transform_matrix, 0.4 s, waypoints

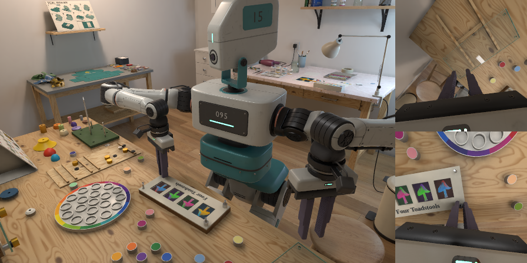R 301 -161 35, 0 0 -100, -35 -94 0, 13. L 377 394 127, 0 -1 -100, 70 -72 0, 30. Base. Camera 907 479 617, -71 -55 -43, -60 80 -3
right matrix: 0.938 -0.348 0.000 0.301 -0.348 -0.938 0.000 -0.161 0.000 0.000 -1.000 0.035; gripper: 0.013
left matrix: 0.716 0.699 -0.002 0.377 0.699 -0.716 -0.005 0.394 -0.005 0.002 -1.000 0.127; gripper: 0.030
base: 0.000 0.000 0.000

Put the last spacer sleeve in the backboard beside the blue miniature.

right matrix: 0.938 -0.348 0.000 0.301 -0.348 -0.938 0.001 -0.161 -0.001 -0.001 -1.000 0.042; gripper: 0.023
